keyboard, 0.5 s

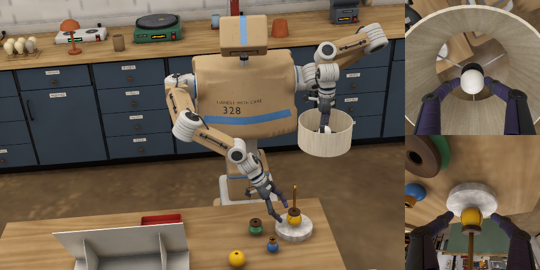R 217 1251 1523, 52 83 -21, 37 -1 93, 71, tips 0 -44 146, 0 43 147. L 396 997 1685, -1 100 0, 39 0 92, 40, tips 0 28 146, 0 -29 147. Base. Camera 1328, -4 51 86, 100 7 0

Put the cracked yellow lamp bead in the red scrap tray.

R> d7 f3 s3 L> x15
